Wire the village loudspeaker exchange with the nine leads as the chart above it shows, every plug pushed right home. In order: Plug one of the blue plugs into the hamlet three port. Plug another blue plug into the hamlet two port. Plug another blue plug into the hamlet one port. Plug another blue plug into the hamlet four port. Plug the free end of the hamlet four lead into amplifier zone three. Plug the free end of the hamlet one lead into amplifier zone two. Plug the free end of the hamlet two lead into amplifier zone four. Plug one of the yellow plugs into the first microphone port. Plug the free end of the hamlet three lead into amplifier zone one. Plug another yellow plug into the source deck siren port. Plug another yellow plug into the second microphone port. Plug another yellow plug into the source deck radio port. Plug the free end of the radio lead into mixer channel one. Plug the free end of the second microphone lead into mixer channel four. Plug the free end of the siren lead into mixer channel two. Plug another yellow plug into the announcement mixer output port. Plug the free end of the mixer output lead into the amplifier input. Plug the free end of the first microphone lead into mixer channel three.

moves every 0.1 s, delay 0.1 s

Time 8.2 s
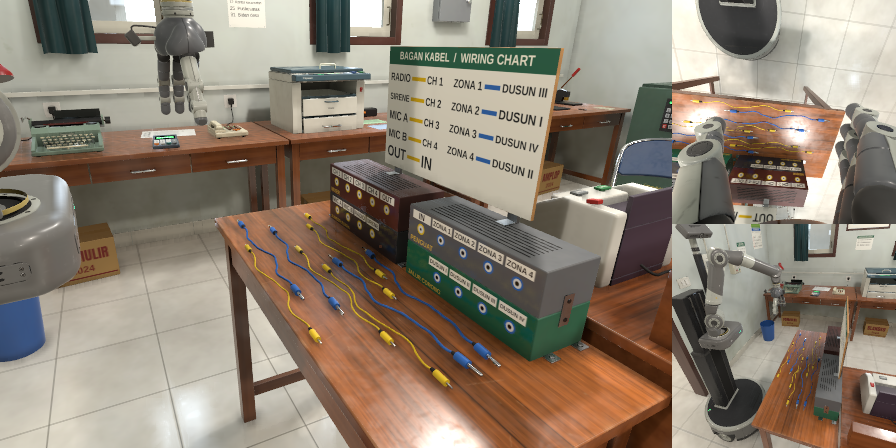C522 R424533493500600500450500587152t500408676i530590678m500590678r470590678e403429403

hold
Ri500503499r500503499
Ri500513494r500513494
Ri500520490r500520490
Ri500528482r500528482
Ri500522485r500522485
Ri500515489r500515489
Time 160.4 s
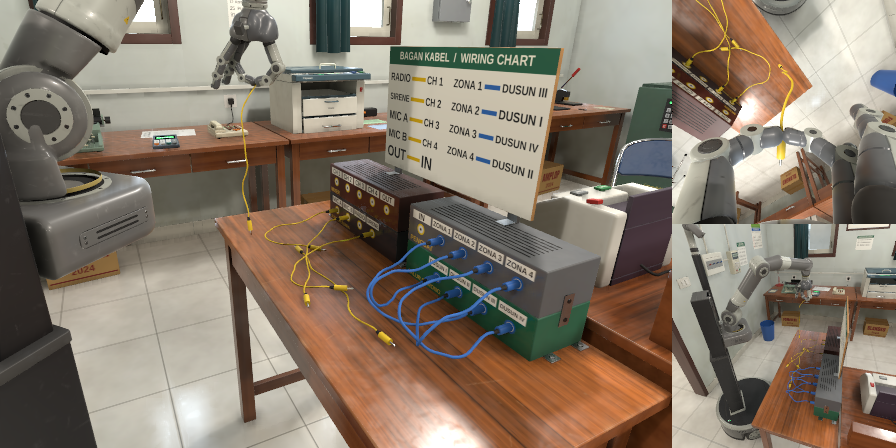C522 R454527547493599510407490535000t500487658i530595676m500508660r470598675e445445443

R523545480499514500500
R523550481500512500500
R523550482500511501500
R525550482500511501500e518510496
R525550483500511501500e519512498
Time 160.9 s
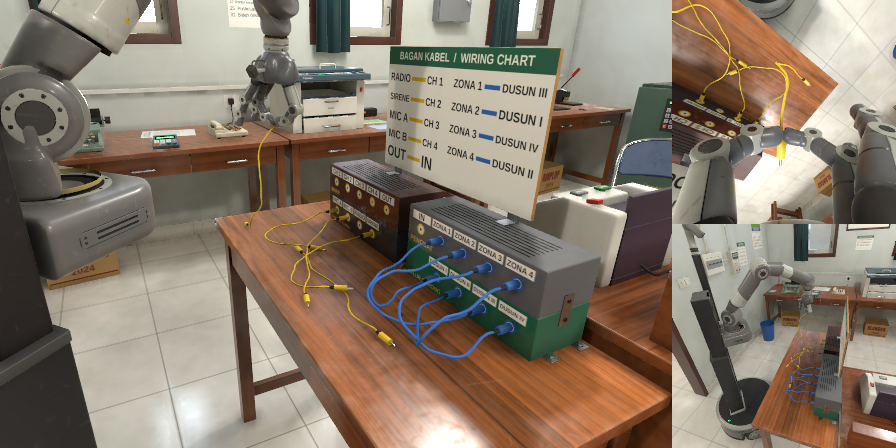C522 R467554537494599511419489557000t500487658i530595676m500508660r470598675e453448440

R525550484500511500500e518514501
R525549485500511500500
R526549485500511500500
R526549485500511501500
R527549486500511501500
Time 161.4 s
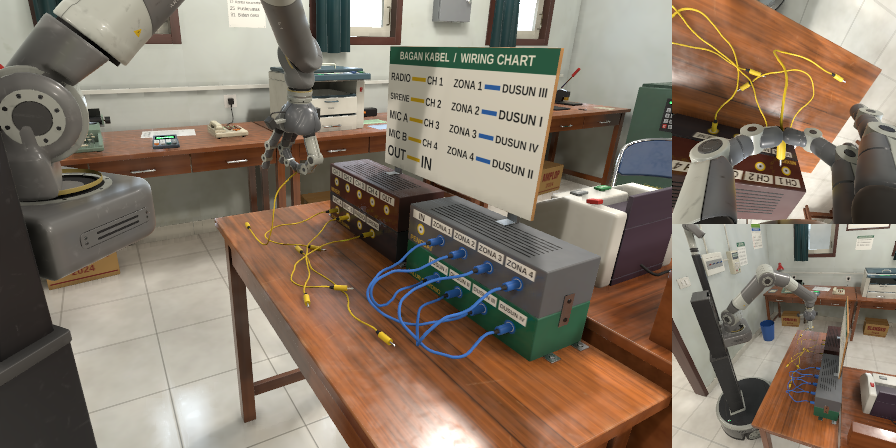C522 R481582528494599511433488573000t500487658i530595676m500508660r470598675e463458441

R528549488500512500500
R529548490500512500500
R530547492500510500500
R530543497500509500500
R528536503500507500500
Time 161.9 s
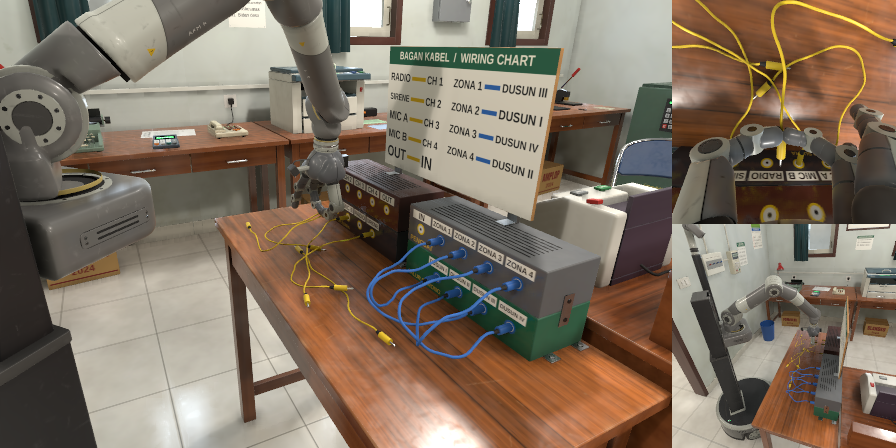C522 R495606523495599511448488585000t500487658i530595676m500508660r470598675e472470445

R521525505501505499500
R514515504501503499500
R508506502
R503502501t500508496m500488493r500499500
R501501501t500505497i500499500m500492495
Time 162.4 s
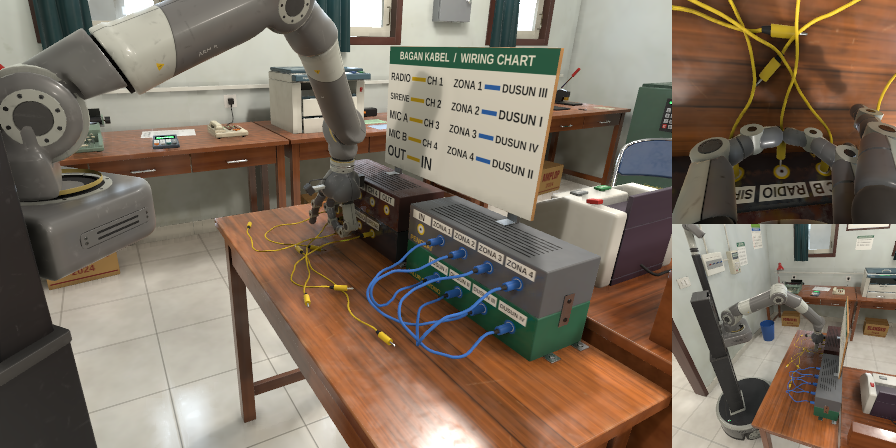C522 R504616525496599512454488588000t500487658i530595676m500508660r470597676e477482449

Rt500504498m500493496r500498500
Rr500498501
hold
hold
R504501502500498500500
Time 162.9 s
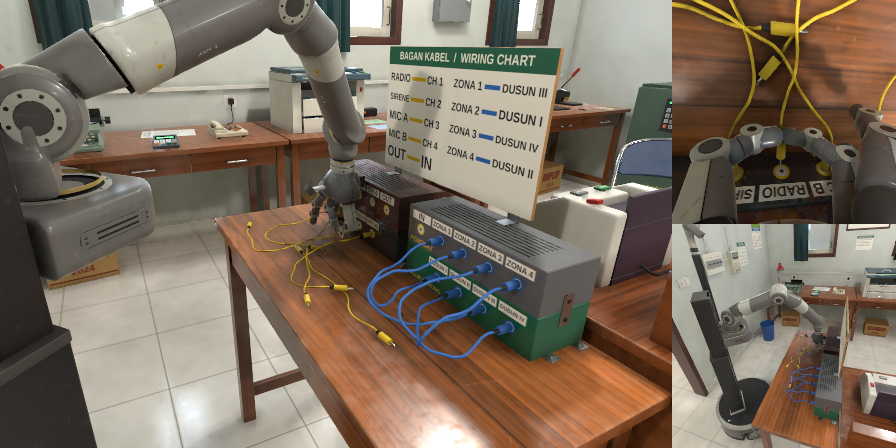C522 R504616525496599512454488588000t500487658i530594677m500508660r470595676e477482449

R507503504499496501500
R507502504
R505500503500499500500i500501500m500492496
R503499502m500493496
R503499502
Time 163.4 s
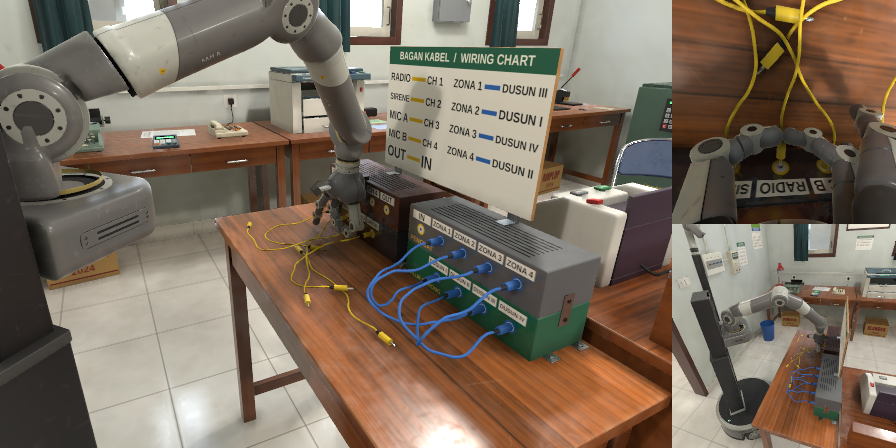C522 R507617526495599511451488586000t500487658i530595676m500508660r470595677e478486450

R503497502501500499500
R502495502501499498500
R503493502501497498500t500505497m500491495
R504494503502496497500t500507496m500490494
R505495503503497495500m500489493
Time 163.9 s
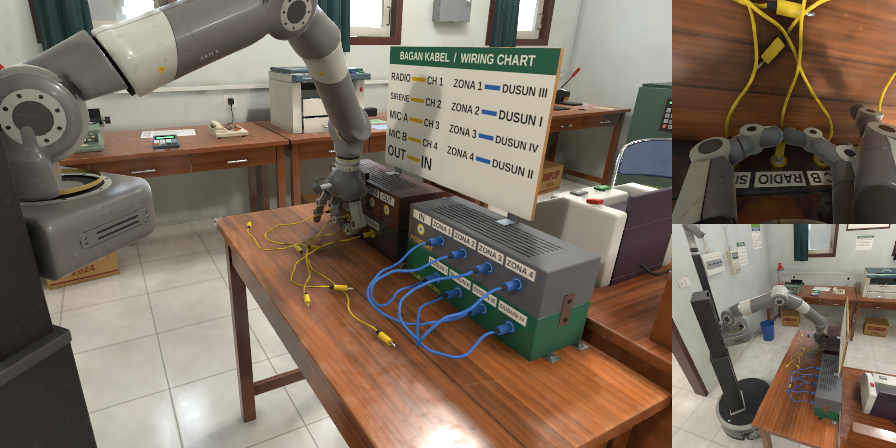C522 R508615527498599513448488584000t500486659i530595676m500508660r470595677e478484449

R507496504503498495500t500509494m500487492
R507497504502499497500t500510494m500486491
R508497504m500485491
R510497505501499498500
R511496506
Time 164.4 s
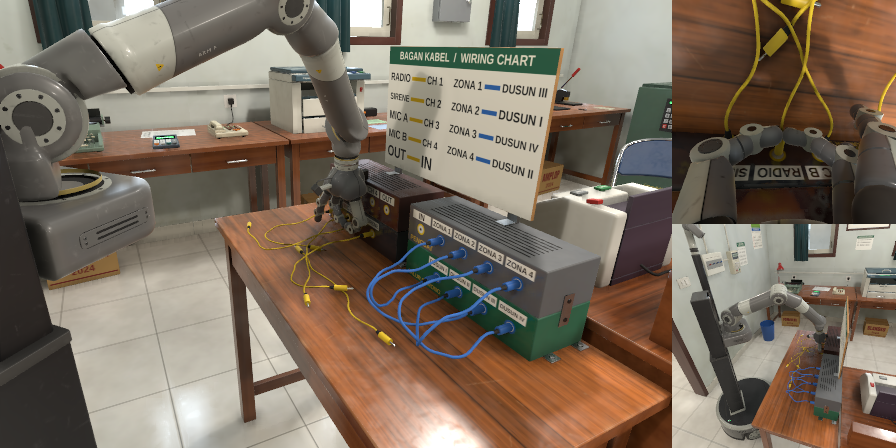C522 R510614528502599515446488583000t500486659i530595676m500508660r470595677e477483449

hold
R507497504
R504498502
R501498500
R500498500
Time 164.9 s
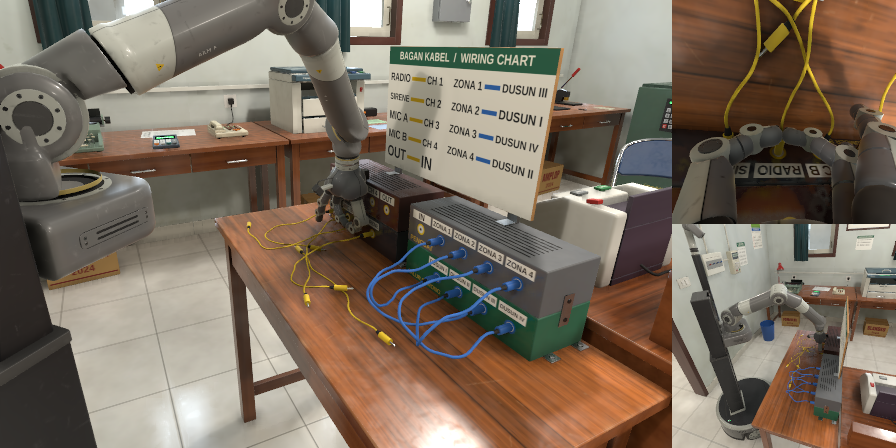C522 R510614528502599516445488583000t500486659i530595676m500508660r470595677e477482449

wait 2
Rt500509494i500503498m500487492r500503498
Rt500503496i500514492m500496495r500514492
Rt500496499i500522487m500507499r500520489
Rt500493500i500521487m500511500r500525483
Rt500493500i500516489m500512501r500517488
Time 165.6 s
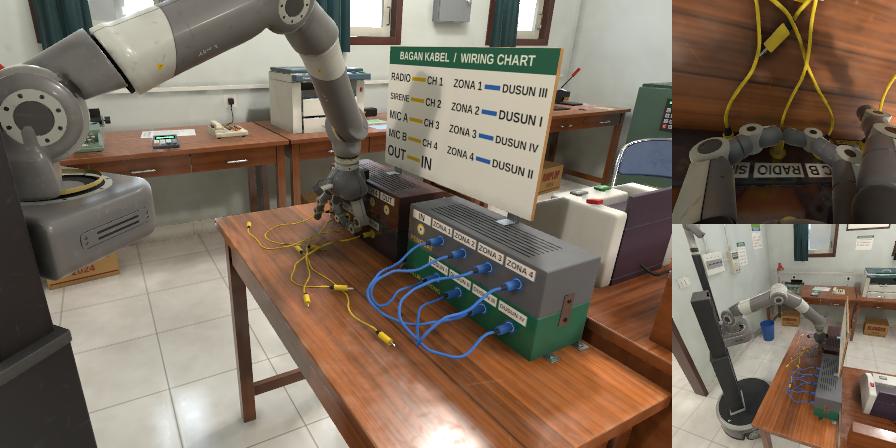C522 R510614528502599516445488583000t500485659i530606670m500508659r470606671e477482449

Rt500494500i500511491m500507501r500507494
Rt500497499r500505496
Rt500500499r500504496
R497497499
R492491497500499500500e500492494
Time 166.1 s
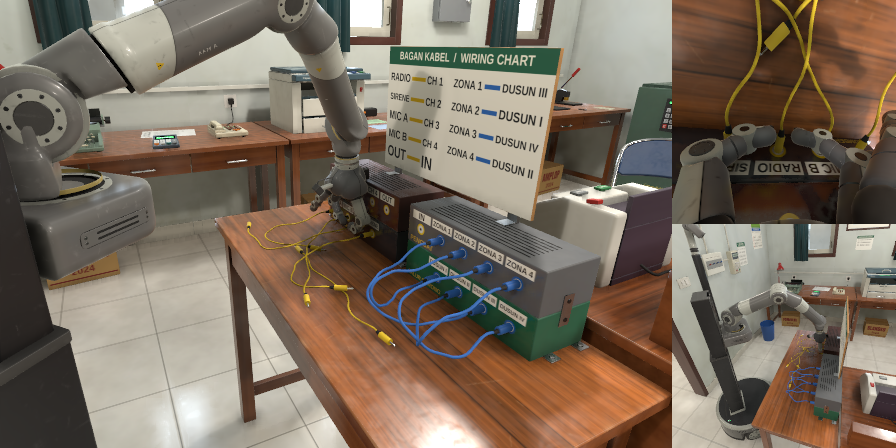C522 R510614528503599516445488583017t500478658i530624657m500519660r470622659e477482449

R482484496500495500500e496484491
R470479496500490500500
R457480502499484500500
R450487509499479499500
R447494515499476499500
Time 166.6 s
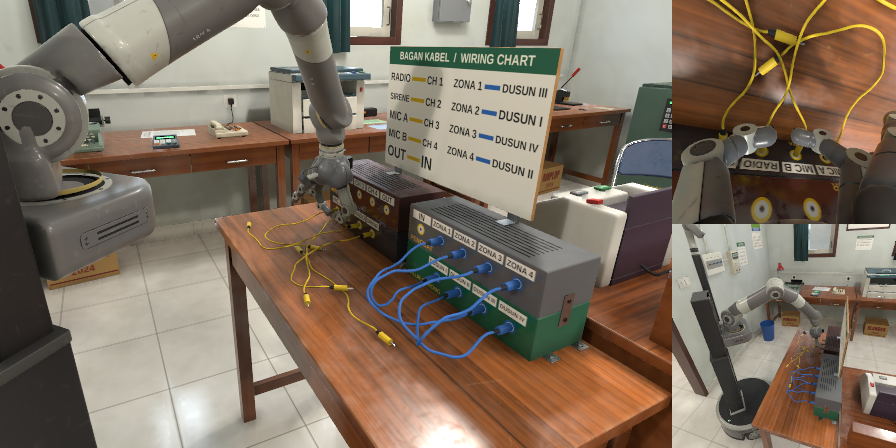C522 R494605528500599516430489570017t500479658i530625657m500519660r470624657e471471447

R447498518499475499500
R446499519500476499500
R447500520500476499500
R447502519500475499500
R448506519501475499500
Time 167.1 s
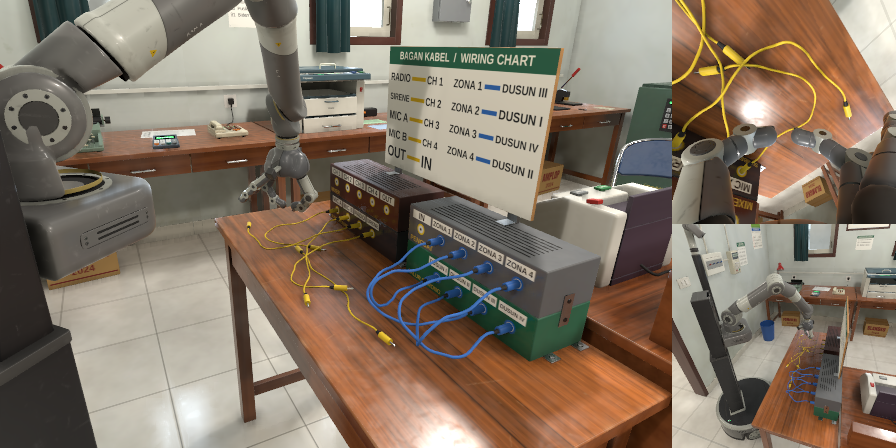C522 R468604538496599515407491535017t500479658i530625657m500519660r470624657e466470454

R452511518501476499500
R459516515500479500500e496518520
R470516512500484500500e498517516
R481512507501489500500e498512511
R488507504501494500500e499507506
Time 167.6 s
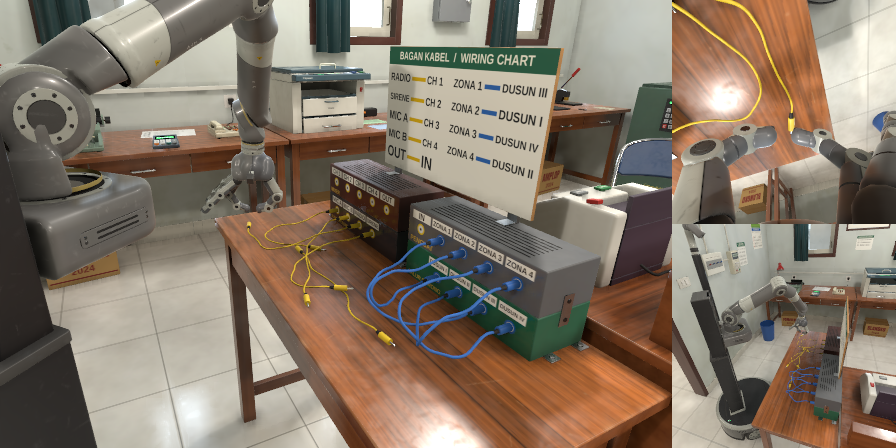C522 R444610547492599513400493494017t500479658i530625657m500519660r470624657e461477465

R495503502501497500500e500504503
R498501500
hold
R500500500
hold
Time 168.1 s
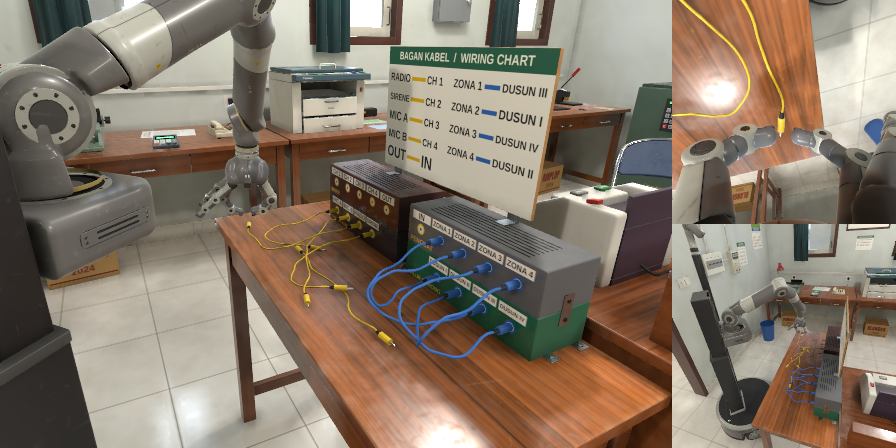C522 R440612548491599513401493487017t500479658i530625657m500519660r470624657e461479466

hold
R500510500
R500520500499501500500
R500522500
R500518500500500500500
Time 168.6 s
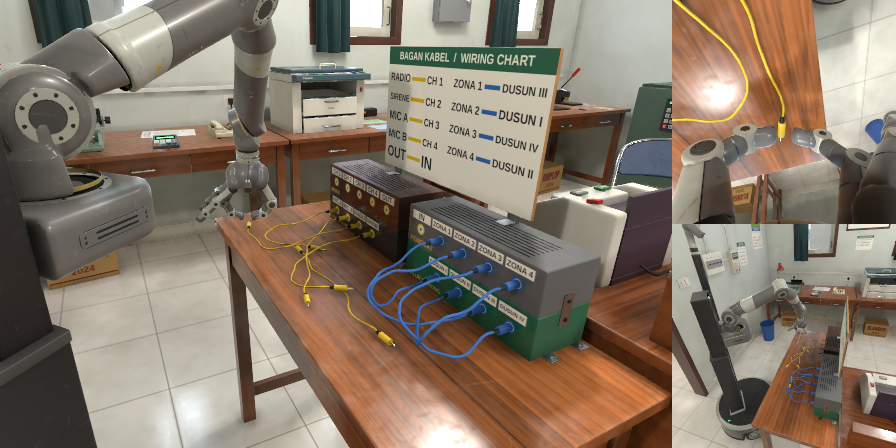C522 R440617548491599513401493488017t500479658i530625657m500519660r470624657e461482468

R500512500
R501509500
R501505500
R500502500
hold
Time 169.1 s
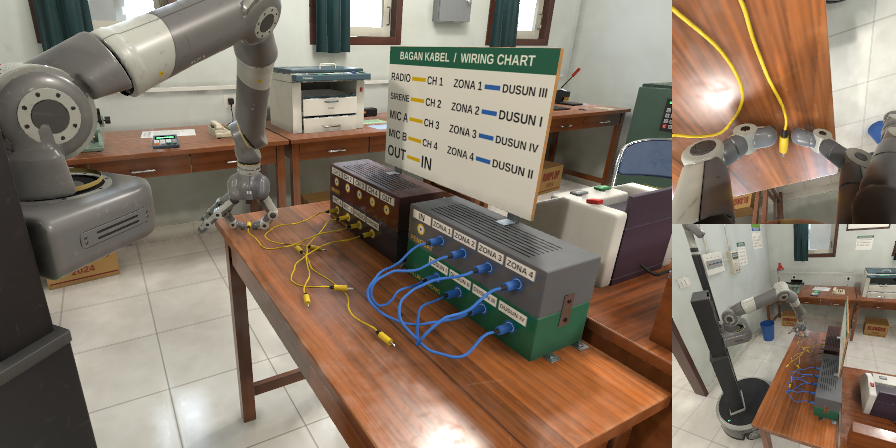C522 R441623548491599513401493488016t500479657i530625657m500519660r470624657e461486470

hold
Rt500504501m500495500
hold
Rm500495500
Rt500504500m500495500
Rm500495500
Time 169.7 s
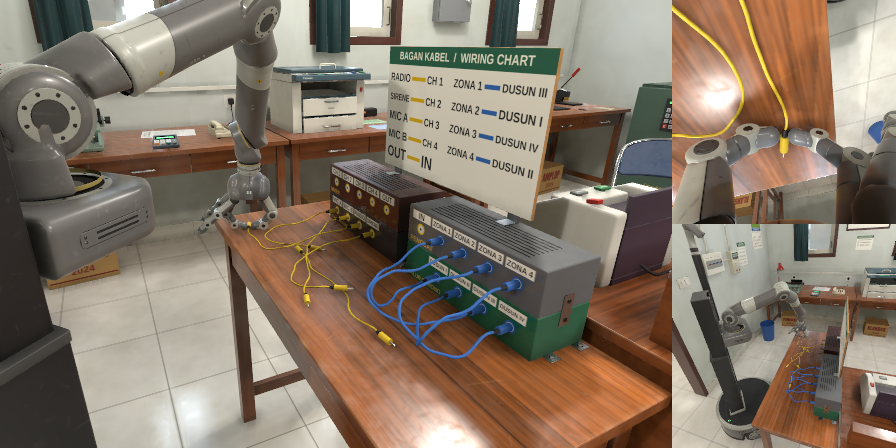C522 R441623548492599513401493488008t500483658i530625657m500514660r470624657e461486470

Rt500503500m500495500
Rt500503501m500495500
Rt500500499m500497498
Rt500503497i500495505m500492495r500495505
Rt500506495i500493506m500488491r500493506
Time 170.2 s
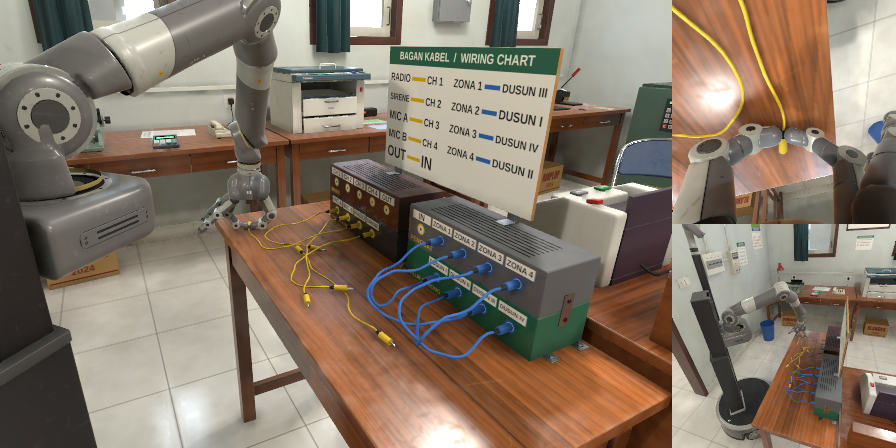C522 R441623548492599513401493488002t500485658i530625657m500510661r470624657e461486470

R499498499t500508495i500493506m500487491r500493506
R499493499500501500500t500506497i500490508m500491495r500492506
R501487500500503500500t500504499i500492506m500495498r500492506
R502484500499504500500t500503499r500492506
R508475500498510501500i500497502r500492505
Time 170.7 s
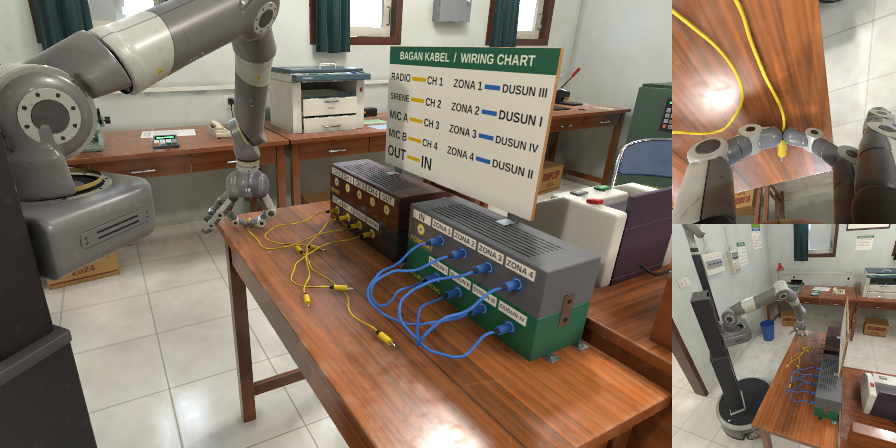C522 R440621548492599513401493490001t500485657i530611668m500509659r470615665e461483470

R518462501496520501500r500492505
R527457502495527502500t500504498m500494496r500492505
R533462504495529503500t500505498m500492496r500492504
R539469505494530503500t500506497m500491495r500494503
R544472505495530503500m500489494
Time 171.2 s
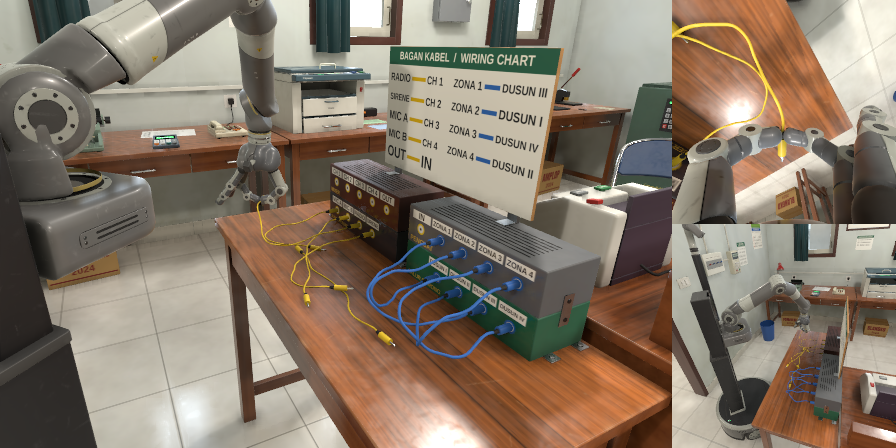C522 R454600549493599509407490534001t500485657i530606672m500510660r470601674e459473463

R547476505496529504500t500507496m500488493r500495502
R548479506496529505500t500508495m500487492
R547488508496528504500e511516502
R544499510497524504500t500509496r500498501
R536507510499519503500
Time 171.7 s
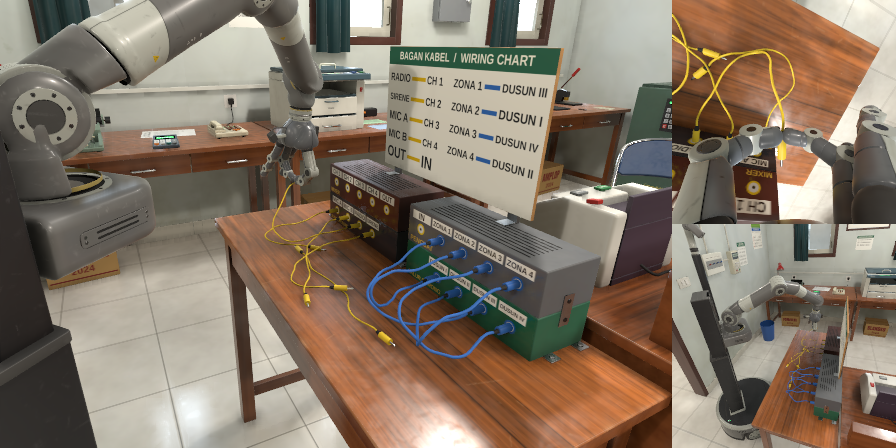C522 R477590552489599506436489576000t500486657i530606672m500508659r470596676e463476462

R524510508500512502500
R512507505500506500500
R506503503t500506496i500502499m500489494
R503501501500501500500t500504498m500493497r500499500
Rt500503498m500494497
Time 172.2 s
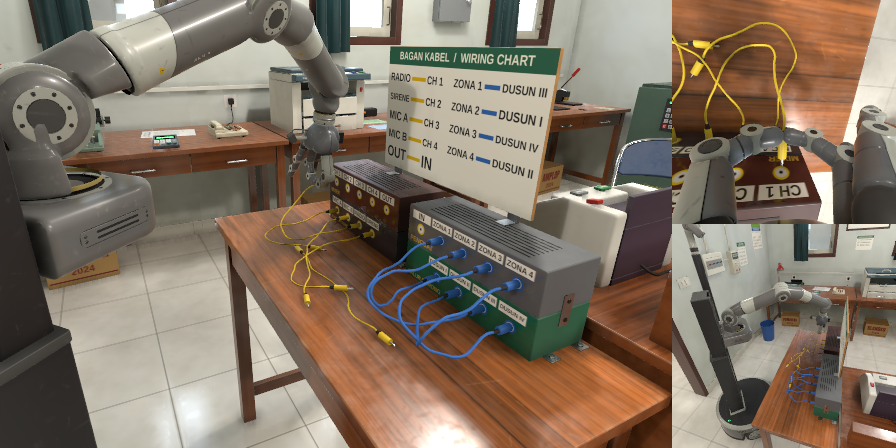C522 R489593555487599507454488588000t500487657i530606672m500509660r470595676e466485466

hold
hold
R505502503499498502500r500501500
R509504505498498504500
R508505504498499503500
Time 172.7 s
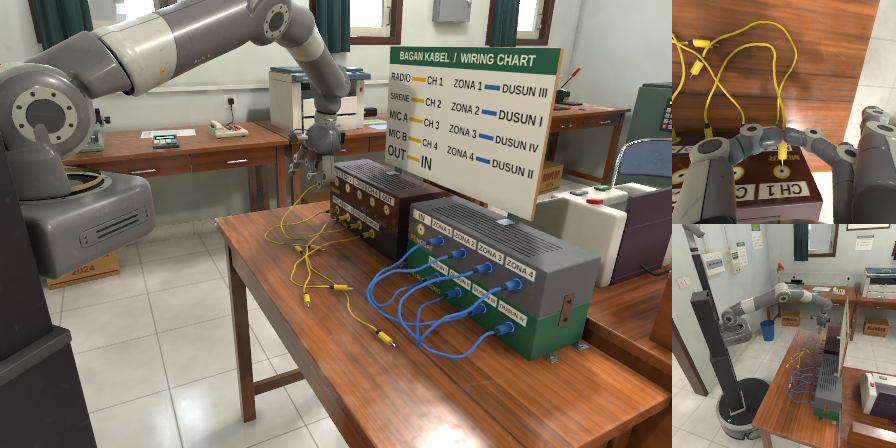C522 R490594556485599506454488588000t500486658i530608671m500509660r470594676e467491468

R505501502
R503498502
R503499502
R503500502502500497500
R502498502504500494500
